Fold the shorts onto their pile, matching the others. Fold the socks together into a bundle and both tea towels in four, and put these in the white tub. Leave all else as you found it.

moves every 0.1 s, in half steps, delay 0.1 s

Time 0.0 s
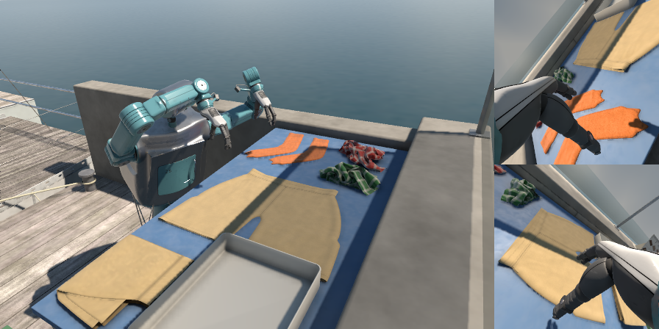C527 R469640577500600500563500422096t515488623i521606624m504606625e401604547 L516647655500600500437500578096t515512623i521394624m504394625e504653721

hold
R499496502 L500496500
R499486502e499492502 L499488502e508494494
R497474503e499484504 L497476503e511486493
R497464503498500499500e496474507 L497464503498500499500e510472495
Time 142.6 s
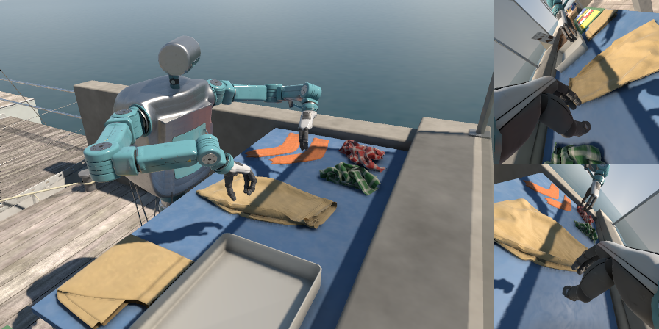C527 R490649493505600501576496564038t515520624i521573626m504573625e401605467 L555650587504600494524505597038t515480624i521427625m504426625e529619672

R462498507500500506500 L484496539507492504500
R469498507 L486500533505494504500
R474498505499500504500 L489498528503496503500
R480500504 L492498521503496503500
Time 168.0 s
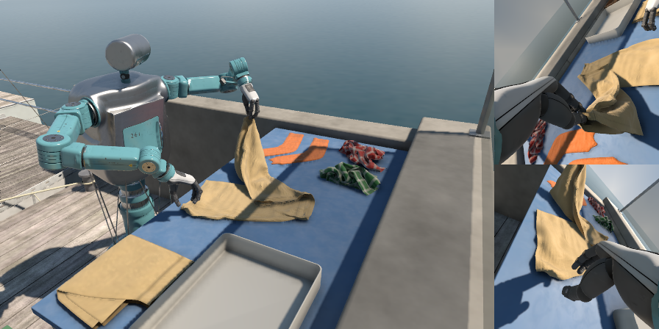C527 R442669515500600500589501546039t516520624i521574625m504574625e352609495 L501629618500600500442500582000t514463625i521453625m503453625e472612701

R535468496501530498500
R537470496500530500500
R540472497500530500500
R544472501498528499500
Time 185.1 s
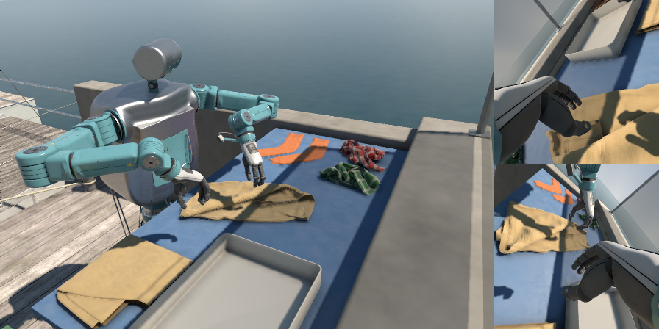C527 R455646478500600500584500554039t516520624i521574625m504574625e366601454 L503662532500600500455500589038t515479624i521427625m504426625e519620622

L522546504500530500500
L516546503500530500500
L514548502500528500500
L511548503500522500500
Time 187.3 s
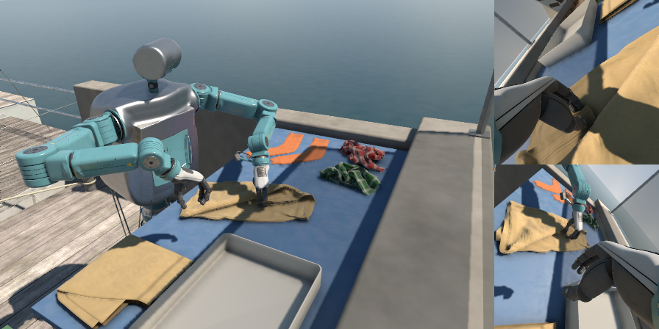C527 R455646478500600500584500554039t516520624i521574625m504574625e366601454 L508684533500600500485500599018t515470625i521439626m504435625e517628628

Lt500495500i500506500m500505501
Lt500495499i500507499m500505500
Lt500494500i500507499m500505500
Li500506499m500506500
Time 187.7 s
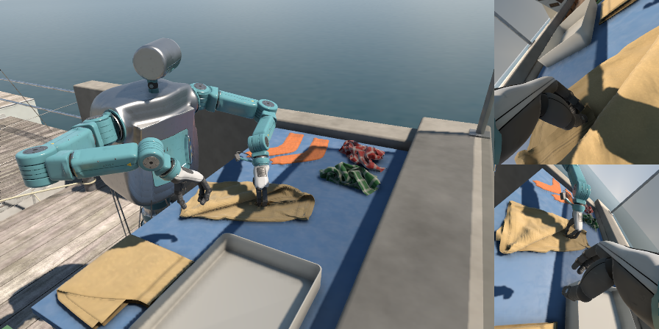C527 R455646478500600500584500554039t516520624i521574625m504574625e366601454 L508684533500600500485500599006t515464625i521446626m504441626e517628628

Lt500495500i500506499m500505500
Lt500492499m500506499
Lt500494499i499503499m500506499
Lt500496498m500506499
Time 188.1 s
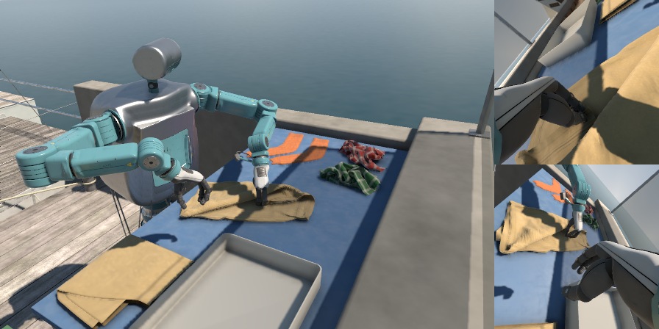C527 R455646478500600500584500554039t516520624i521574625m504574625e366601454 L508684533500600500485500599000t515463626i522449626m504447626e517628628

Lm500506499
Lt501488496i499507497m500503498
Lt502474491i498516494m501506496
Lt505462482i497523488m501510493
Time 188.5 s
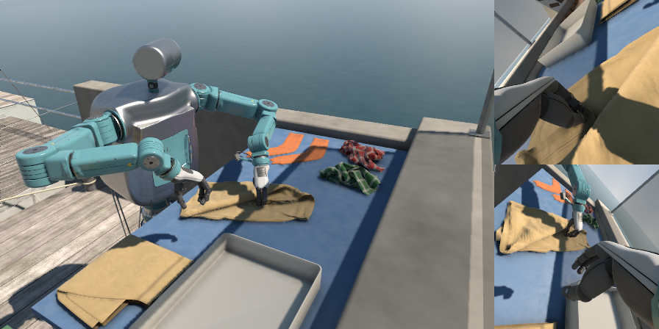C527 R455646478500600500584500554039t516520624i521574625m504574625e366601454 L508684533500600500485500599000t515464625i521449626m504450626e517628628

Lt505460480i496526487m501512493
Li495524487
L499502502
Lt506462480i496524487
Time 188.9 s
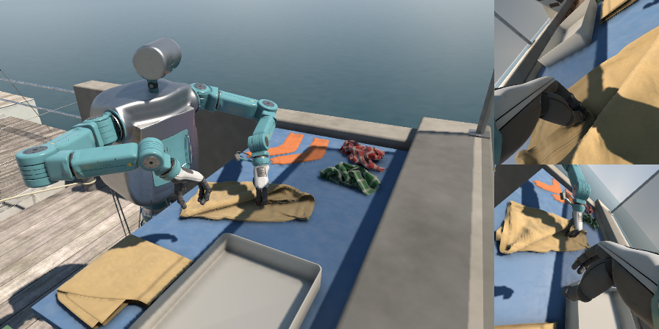C527 R455646478500600500584500554039t516520624i521574625m504574625e366601454 L508684533500600500485500599000t513460625i522451625m503449625e517628628

hold
hold
L502502501500498500500
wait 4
L499502502
hold
hold
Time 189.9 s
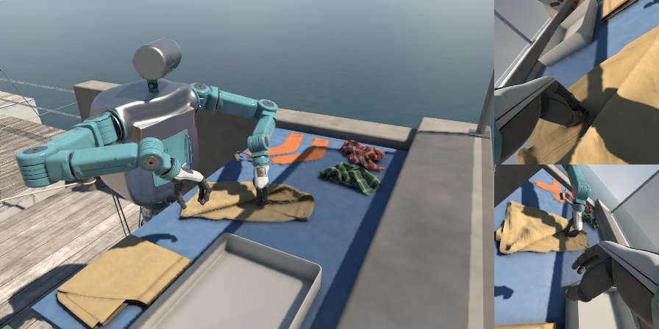C527 R455646478500600500584500554039t516520624i521574625m504574625e366601454 L508684534500600500484500599000t513460625i522450625m503449625e517628629

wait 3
L502498501
L504490499500498500500
L506482500498494499500
L508474500498494499500
L513468500500492500500
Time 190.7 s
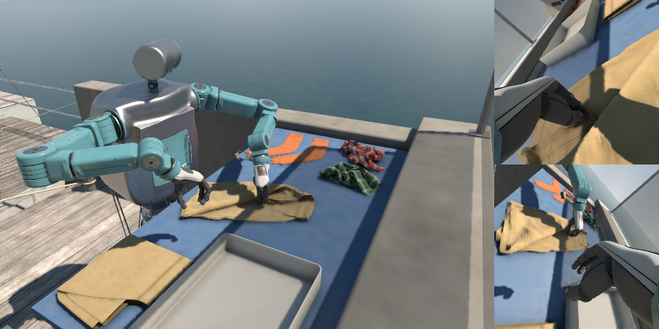C527 R455646478500600500584500554039t516520624i521574625m504574625e366601454 L508682534500600500482500598000t513460625i522450625m503449625e517628629

L517464499499490502500
L521460500499488502500
L526458504500486500500
L531458507500484500500
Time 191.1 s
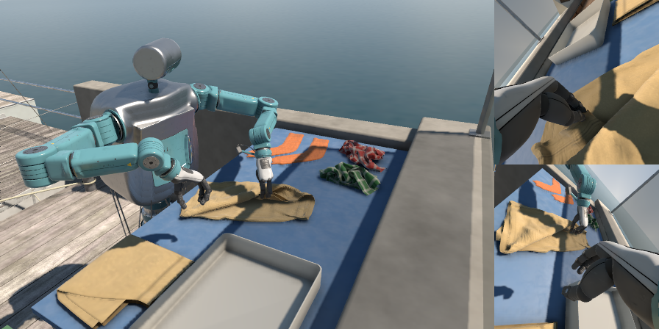C527 R455646478500600500584500554039t516520624i521574625m504574625e366601454 L512675534499600499475501597000t513460625i522451625m503449625e518624630

L534458510500480500500
L542460515500478500500
L544460520501480498500e504472514
L548460523500480500500
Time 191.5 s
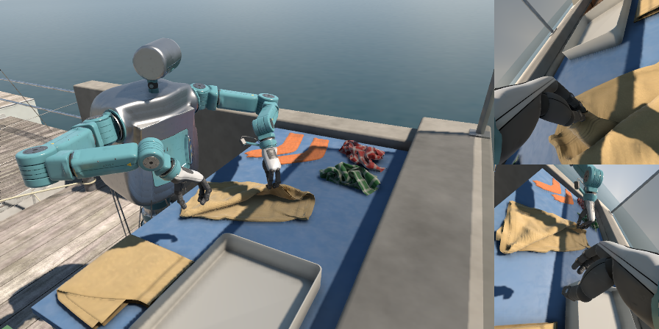C527 R455646478500600500584500554039t516520624i521574625m504574625e366601454 L519666536500600499462501593000t513460625i522451625m503449625e519621632

L548462523500478500500
L550464521500478500500
L551468519502480501500
L551472517502478501500
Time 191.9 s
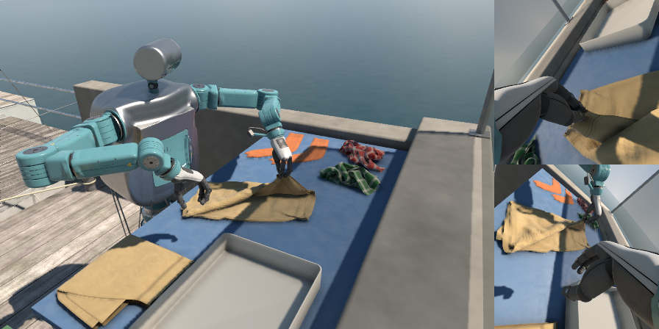C527 R455646478500600500584500554039t516520624i521574625m504574625e366601454 L531657541500600499447500585000t513459625i522451625m503449625e519615636

L548474512501478498500
L544480507501480498500
L542486500500480500500
L537494488500478500500i496525487
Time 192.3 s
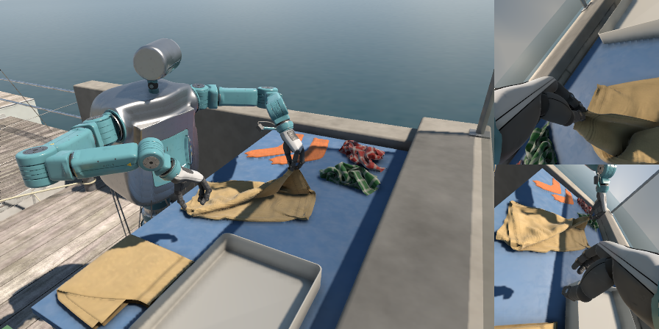C527 R455646478500600500584500554039t516520624i521574625m504574625e366601454 L541652544500600500434500575000t514459625i522451625m503449625e520613634

L534502477501474498500
L529512465501474498500
L526520456500474500500
L519528451500472500500m502513493e497502441
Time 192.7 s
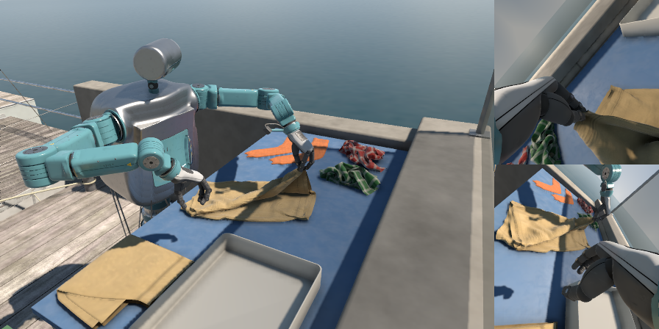C527 R455646478500600500584500554039t516520624i521574625m504574625e366601454 L548653538500600500422500562000t513459625i522451625m503449625e520614624

L512530453499474498500e495504440
L504528457499482498500
L498530464500488500500t507462480
L498534466500492500500
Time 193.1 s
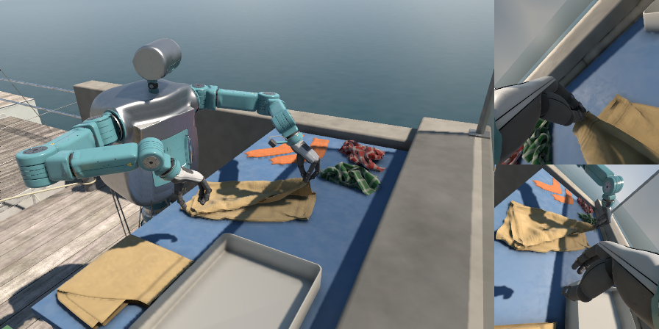C527 R455646478500600500584500554039t516520624i521574625m504574625e366601454 L550659530500600500413500550000t513459625i522451625m501450625e519615615

L496536465501494498500
L493536467498494499500
L491538466498494499500
L489542466500494500500
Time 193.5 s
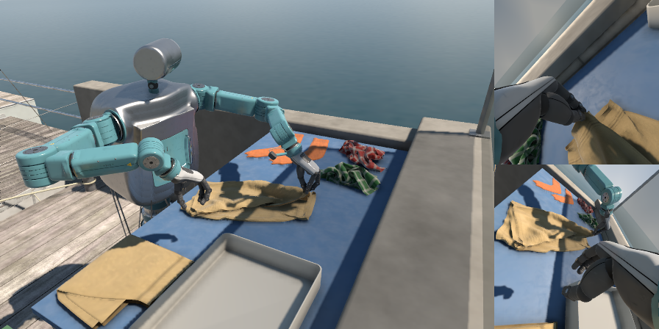C527 R455646478500600500584500554039t516520624i521574625m504574625e366601454 L549666522500600500411500545000t513459625i522451625m501449625e517618607

L488544465500494500500
L488542469500494500500
L489536474500494500500
L490532478501494498500
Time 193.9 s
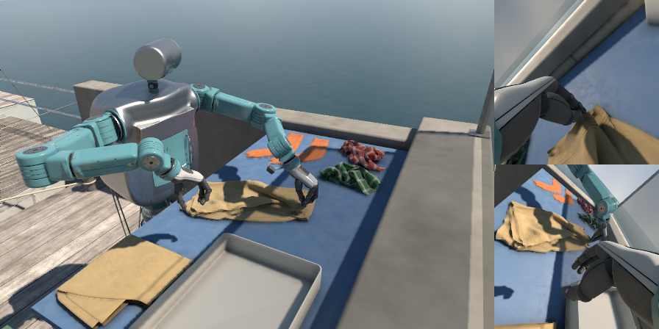C527 R455646478500600500584500554039t516520624i521574625m504574625e366601454 L546676515499600500408500540000t513459625i522451625m501449625e512624597

L491526481
L492520485498498499500
L494514492
L497508495500498500500
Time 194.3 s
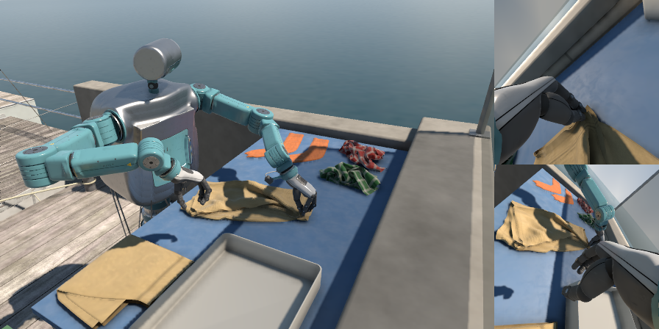C527 R455646478500600500584500554039t516520624i521574625m504574625e366601454 L545682511500600499407500538000t513459625i522451625m501449625e510626593

L499502498
hold
hold
Lt507463481
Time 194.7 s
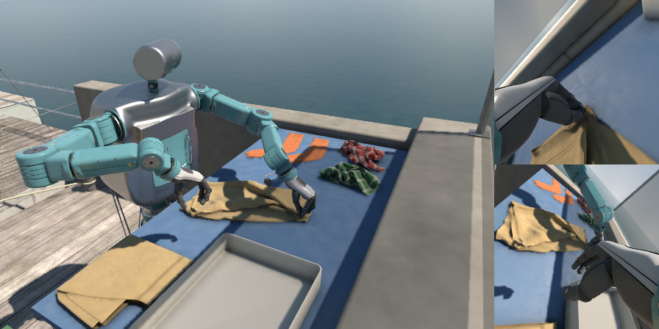C527 R455646478500600500584500554039t516520624i521574625m504574625e366601454 L544682511500600500407500537000t513459625i522451625m501449625e510626593

Lt505475489i498513493m503505496
Lt503501498i500491501m502489500
Lt502520500i500478501m502479501
Lt504525500i501479500m501480499
Lt502524500i500481498m501485499
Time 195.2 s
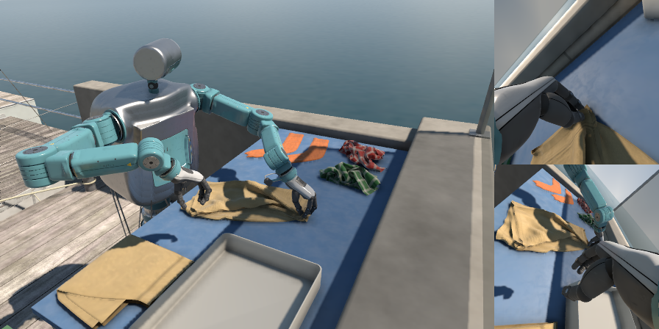C527 R455646478500600500584500554039t516520624i521574625m504574625e366601454 L544682511500600500407500537005t514461624i521442626m503439626e510626593

Lt500510500i500492499m501494499
Lt500502500i500497500m500499500
hold
hold
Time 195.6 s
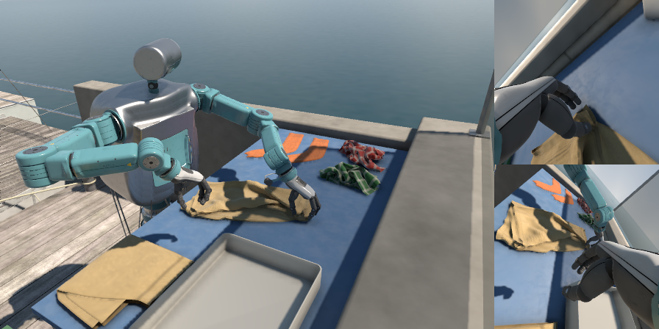C527 R455646478500600500584500554039t516520624i521574625m504574625e366601454 L544682511500600500407500537041t515481624i521425625m504426625e510626593

Lt500499500
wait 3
L502500499
L507498496
L514494494
L516488496500504500500
L513482500500508500500
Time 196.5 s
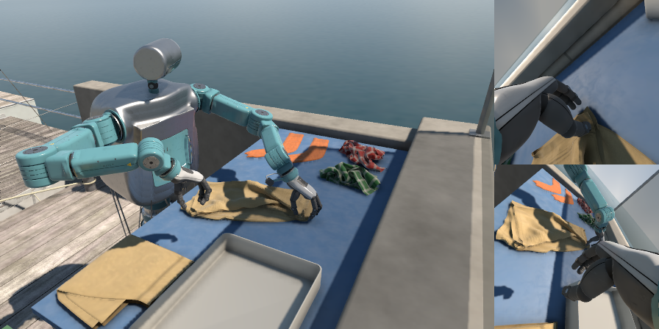C527 R455646478500600500584500554039t516520624i521574625m504574625e366601454 L547681510500600500407500537040t515481624i521426625m504426625e510626591

L508472509500514500500e515480519
L504462516500520500500
L501448523500524500500
L499442531499526502500
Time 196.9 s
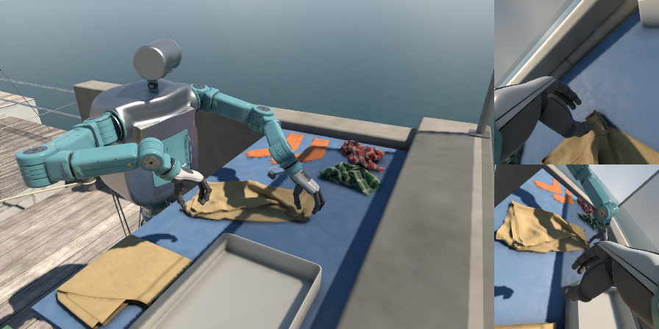C527 R455646478500600500584500554039t516520624i521574625m504574625e366601454 L548676511500600500411500546040t515481624i521426625m504426625e512622595

L500444535500528500500
L501456538502528501500
L501468540502528501500
L498476541499528502500
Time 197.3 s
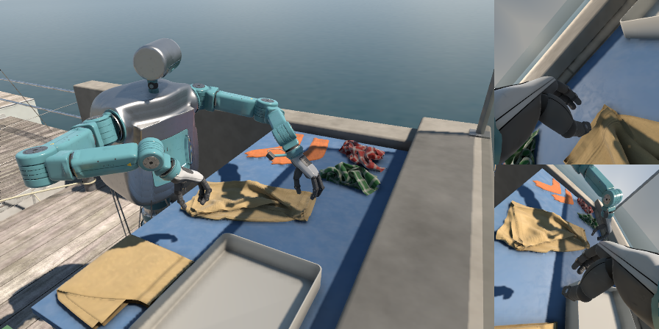C527 R455646478500600500584500554039t516520624i521574625m504574625e366601454 L548665519500600500422500563040t515481624i521426625m504426625e517618607

L497480545499526502500
L496482547500526500500
L496484549500526500500e507488559
L495484553499526502500
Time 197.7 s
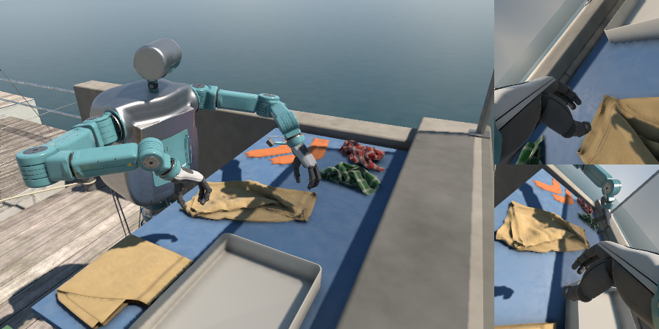C527 R455646478500600500584500554039t516520624i521574625m504574625e366601454 L547660528500600500436500577040t515481624i521426625m504426625e519617619

L494484557501526502500
L493486558502528501500
L492486560500528500500
L490488562499526502500
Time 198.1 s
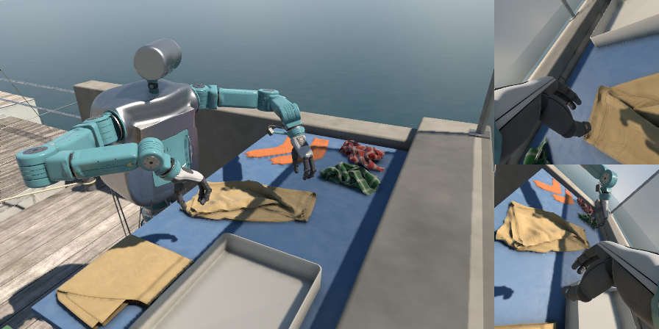C527 R455646478500600500584500554039t516520624i521574625m504574625e366601454 L546656541500600500455500590040t515481624i521426625m504426625e519615635

L489488566500526500500
L488490569500526500500
L489490572502526501500
L488492576501526502500
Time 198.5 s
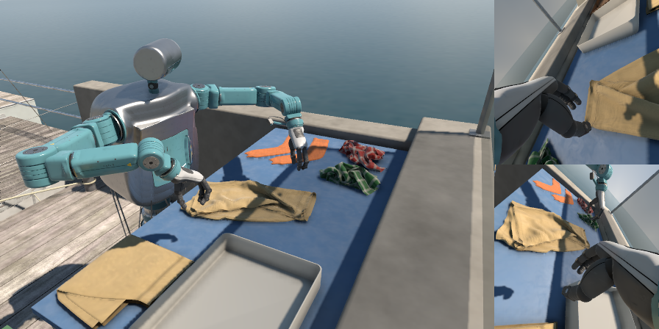C527 R455646478500600500584500554039t516520624i521574625m504574625e366601454 L543654554500600499471501596040t515481624i521426625m504426625e517614646

L485494577501528502500
L485494579500528500500
L484494583500526500500
L483496585502526501500
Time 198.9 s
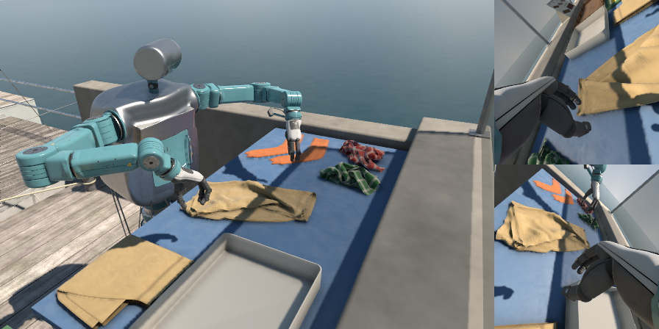C527 R455646478500600500584500554039t516520624i521574625m504574625e366601454 L540652570500600500491500600040t515481624i521426625m504426625e512613659

L485496579502524501500
L485498571499522502500
L486498561499518502500
L489500549502514501500
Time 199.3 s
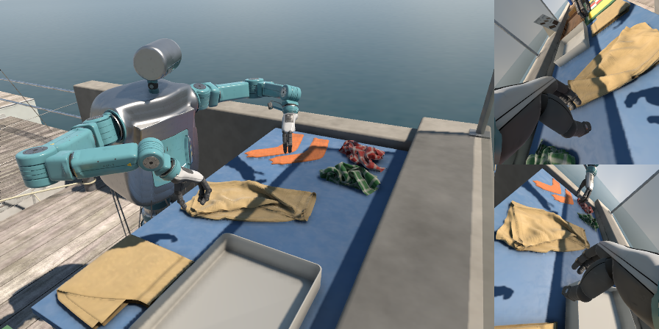C527 R455646478500600500584500554039t516520624i521574625m504574625e366601454 L536651588500600499510501599040t515481624i521426625m504426625e504611673

L493500538502510501500
L494500527500508500500
hold
L499500504
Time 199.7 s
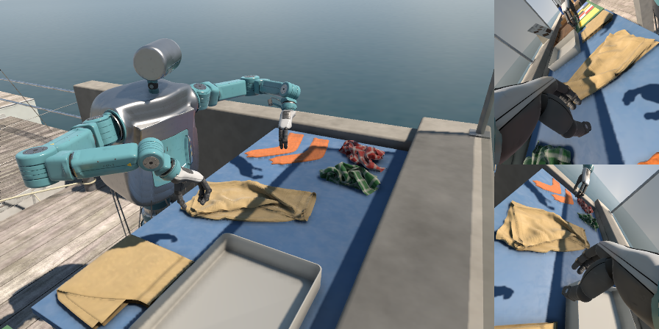C527 R455646478500600500584500554039t516520624i521574625m504574625e366601454 L534651595500600499517501599040t515481624i521426625m504426625e501610676

hold
hold
R507500504t499505500i500496500m500495500
R516500511
R526500516t500505500i500496500m500495500
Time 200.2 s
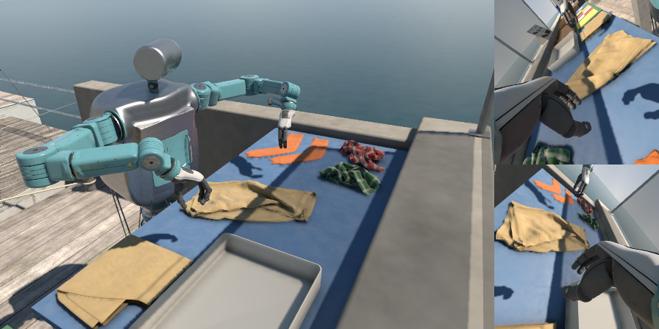C527 R456646478500600500584500554035t515522624i521572625m504572625e367601453 L534651596500600500517500598040t515481624i521426625m504426625e501610677

R534502520500498500500t500504500i500496500m500496500
R542502527i500499500m500499500
R549504531500498500500t501512498i499493499m500496499
R556506536500498500500t500501500i499500500m500499500
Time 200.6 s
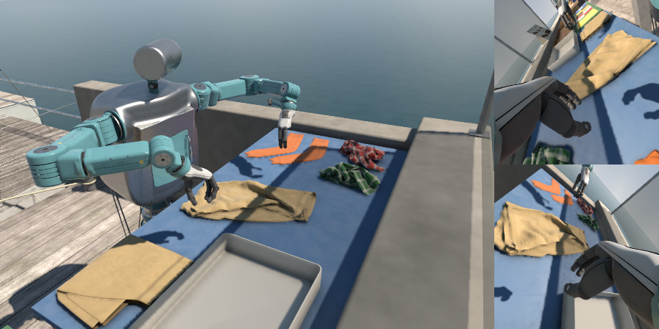C527 R464647483500600500583500555026t515527624i521568625m504568625e377600453 L534651596500600500517500598040t515481624i521426625m504426625e501610677

R561508541500496500500t501508498i500495499m500496499e565488507
R561510541t499495501i500501501m500500501
R559510539501498498500
R558514536501498498500i500502501
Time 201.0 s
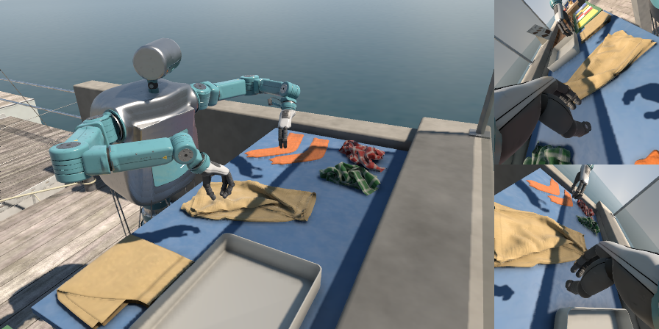C527 R476649492499600500582501557019t515531624i521565625m504565625e392599455 L534651596500600500517500598040t515481624i521426625m504426625e501609677

R556514536501498498500t500498500m500501500
R554518537500496500500
R552518534
R548520533e552504522
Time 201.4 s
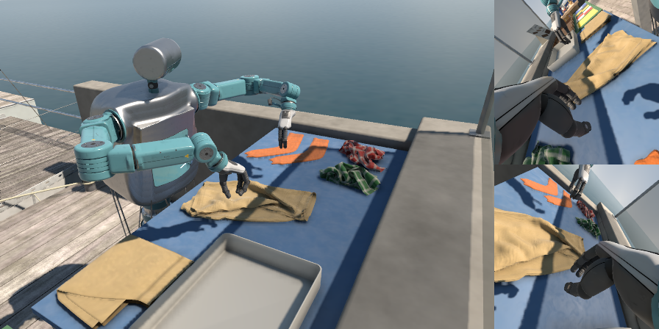C527 R487651499499600500581500559024t515527624i521566626m504566626e401600458 L534651596500600500517500598040t515481624i521426625m504426625e501610677

R547522533501498498500e548506523
R545522530499496498500e547508525
R543524530
R541526529500498500500
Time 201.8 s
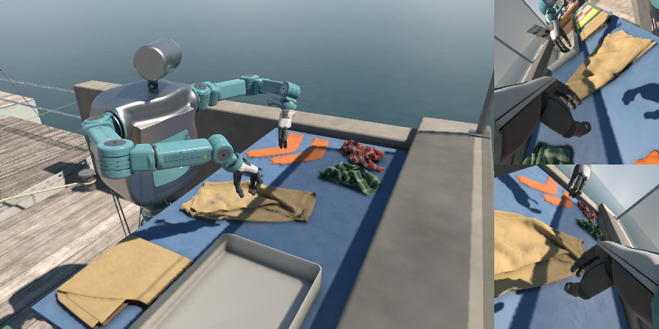C527 R498657506500600500580500560024t515527624i521566626m504567625e415602465 L534651596500600500517500598040t515481624i521426625m504426625e501610677

R539526529500496500500
R536526525
R534528525501498498500
R532530524501498498500
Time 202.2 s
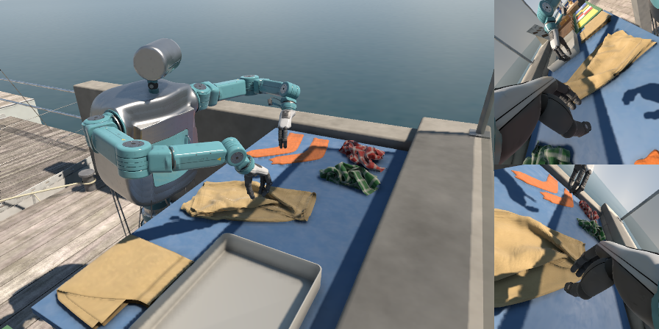C527 R506662512499600500579500562024t515527624i521566626m504567625e423607471 L534651596500600500517500599040t515481624i521426625m504426625e501610677

R530530524500498500500
R531530522500498500500
R529532523500496500500
R525536522e526516531
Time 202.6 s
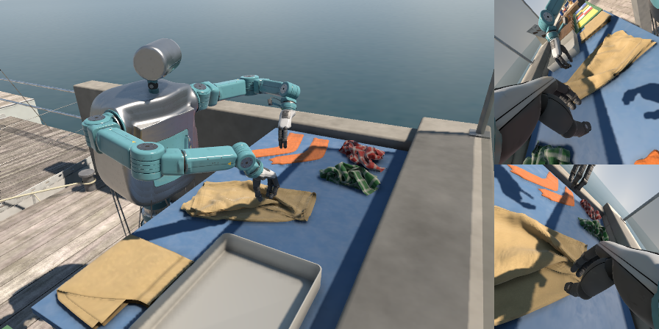C527 R512668517499600500578500563024t515527624i521566626m504567625e428610476 L534651596500600500517500598040t515481624i521426625m504426625e501610677

R521540519
R518540516
R515544513
R512538508
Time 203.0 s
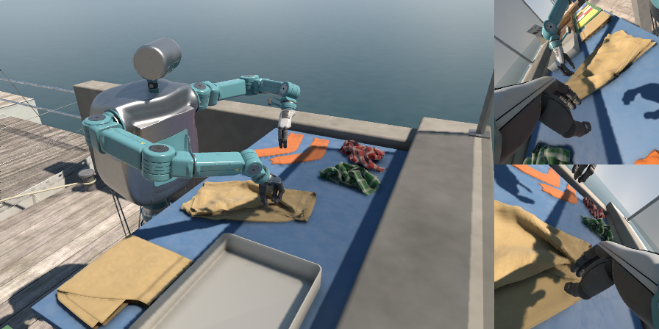C527 R517677521499600500577500564024t515527624i521566626m504567625e434616483 L534651596500600500517500599040t515481624i521426625m504426625e501609677

R508534507
R507524506 L500500500
R503518505
R501510502
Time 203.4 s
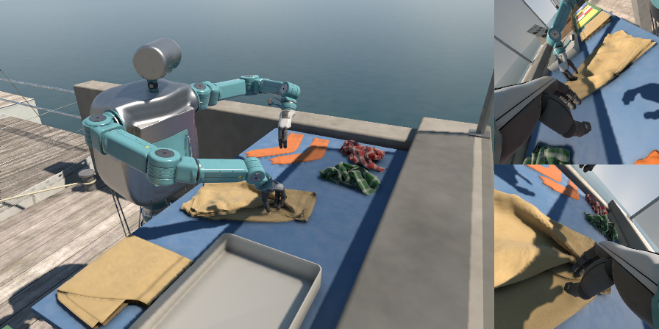C527 R519683523499600500577500564024t515527624i521566626m504567625e435620486 L534651596500600500517500598040t515481624i521426625m504426625e501609677

R500504500
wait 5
R499500502
hold
hold
